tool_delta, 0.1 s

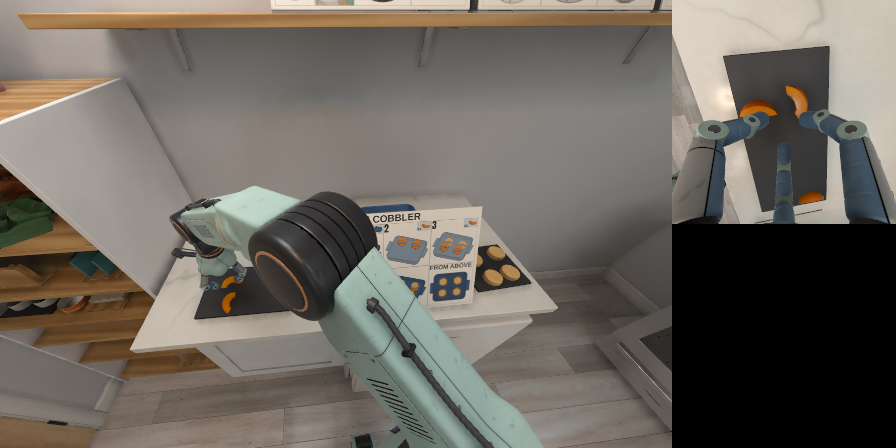R -320 562 364, -15 98 11, 50 -2 86, 41, tips 0 -28 146, 25 14 146, -25 14 146. Base. Camera 656, 0 69 72, 100 0 0

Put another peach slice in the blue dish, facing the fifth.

R491469519502484498500i500500500m500500500 B500500500
